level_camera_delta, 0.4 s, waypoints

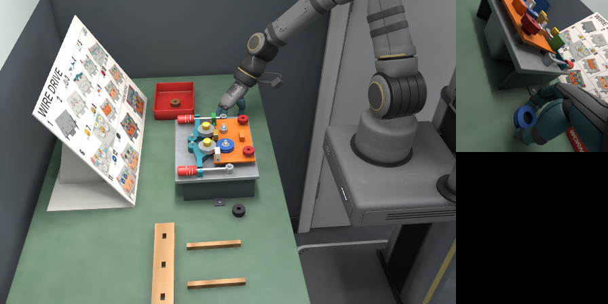R 9 750 983, 0 100 0, -82 0 -57, 36, tips 13 14 105, 21 63 106, 6 63 105. Base. Camera 1583, 0 66 76, 100 0 0

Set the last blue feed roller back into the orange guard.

R500495501500500500482t502522494i498490497m500491497 B500500500
